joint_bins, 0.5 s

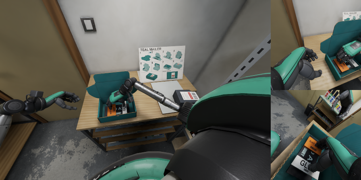R joints 23 29 -31 93 61 -70 -47, 449 -104 868, 0 -1 -100, 30 95 -1, 71, tips 15 3 124, 21 90 126, 4 89 125, -12 90 122, -27 91 109. L joints 24 31 -21 97 65 -65 14, 502 106 979, -19 -55 -82, -95 32 0, 44, tips 15 -17 125, 21 -76 126, 4 -76 125, -13 -77 121, -28 -79 109. Torso joints 360. Base. Head -29 46. Camera 81 -38 1418, 59 -33 -73, -48 -88 1

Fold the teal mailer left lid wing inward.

127 129 128 129 128 128 129 188 128 129 128 128 128 128 129 129 127 128 128 128 128 128 128 194 79 109 22 124 140 100 117 128 128 128 128 128 128 128 128 128 128 128 128 128 128 128 128 128 128 128 128 128
